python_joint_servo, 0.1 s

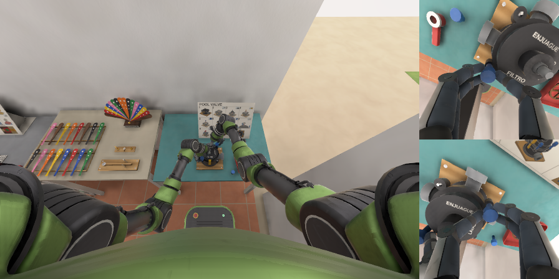R joints -13 29 49 35 -91 67, 576 -51 921, 3 -4 -100, 53 -85 5, 17, tips 0 -17 145, 12 16 147, -12 17 146. L joints -18 1 87 30 -64 124, 472 49 920, -2 5 -100, 40 -91 -5, 17, tips 0 18 145, 12 -16 146, -12 -16 146. Torso joints 830. Base. Head 0 60. Camera 100 0 1819, 50 0 -87, 0 -100 0
right.servo_j([-0.225, 0.499, 0.849, 0.604, -1.583, 1.173])
right.gripper.move(0.017)
right.move_thumb(0.000, -0.017, 0.145)
right.move_index(0.012, 0.016, 0.147)
right.move_middle(-0.012, 0.017, 0.146)
left.servo_j([-0.313, 0.016, 1.516, 0.518, -1.125, 2.167])
left.gripper.move(0.017)
left.move_thumb(0.000, 0.018, 0.145)
left.move_index(0.012, -0.016, 0.146)
left.move_middle(-0.012, -0.016, 0.146)
torso.move(0.830)
base.move(0.000, 0.000, 0.000)
head.move(-0.001, 1.048)

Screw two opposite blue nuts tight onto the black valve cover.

right.servo_j([-0.223, 0.354, 1.075, 0.646, -1.245, 1.761])
right.gripper.move(0.002)
right.move_thumb(0.000, 0.002, 0.137)
right.move_index(0.012, -0.002, 0.140)
right.move_middle(-0.012, 0.001, 0.140)
left.servo_j([-0.273, 0.116, 1.396, 0.653, -1.519, 1.539])
left.gripper.move(0.002)
left.move_thumb(0.000, -0.001, 0.137)
left.move_index(0.012, 0.001, 0.140)
left.move_middle(-0.012, 0.001, 0.139)
head.move(-0.004, 1.049)
